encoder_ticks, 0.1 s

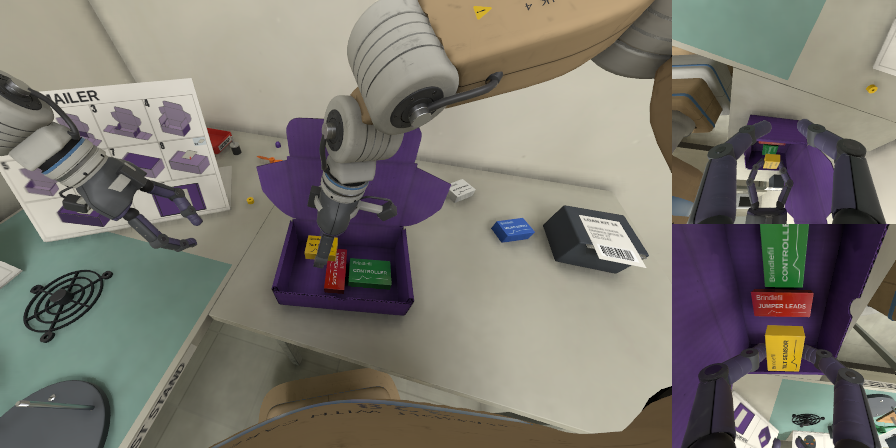R joints 121 7 -107 106 -56 17 30, 356 -22 906, 6 22 -97, -96 27 0, 34, tips 0 -25 145, 0 25 146. L joints 128 43 -120 108 -52 32 -17, 398 198 942, 0 -42 -91, 100 0 0, 30, tips 0 24 146, 0 -23 147. Torso joints 409. Base. Head -9 50. Camera 106 -9 1273, 63 -10 -77, -15 -99 0
3430,2122,828,3257,1409,2243,2385,34,0,-25,145,0,25,146,3507,2536,684,3279,1459,2413,1857,30,0,24,146,0,-23,147,409,0,0,2048,1950,2622

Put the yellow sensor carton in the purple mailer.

3369,2067,791,3197,1443,2198,2353,19,0,-11,140,0,4,138,3507,2536,684,3278,1459,2414,1858,30,0,24,146,0,-23,147,409,0,0,2048,1952,2622
